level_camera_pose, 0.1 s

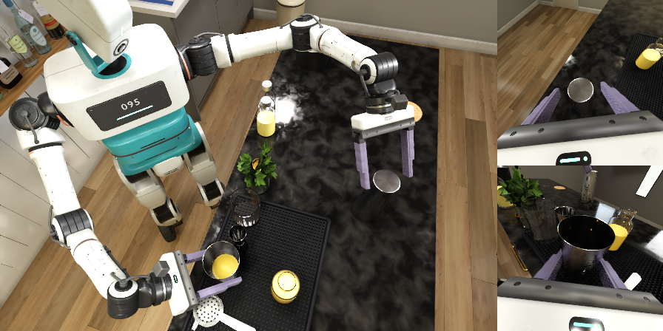R -88 783 164, 79 50 35, 41 0 -91, 74. L 305 653 342, 18 75 -64, -96 0 -27, 102. Camera 834, -4 86 51, 100 5 0
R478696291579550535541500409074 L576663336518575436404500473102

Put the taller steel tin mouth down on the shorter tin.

R478696291579550535541500409056 L577670333518574436404500473102
